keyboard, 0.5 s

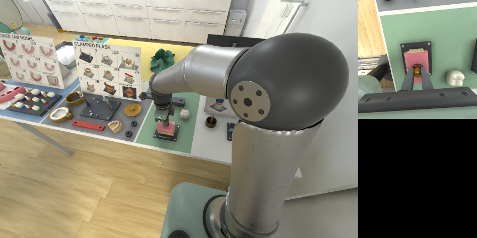R -62 515 370, 0 100 0, 21 0 98, 15. Camera 605, 0 80 60, 100 0 0

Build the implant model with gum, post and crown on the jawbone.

> z20
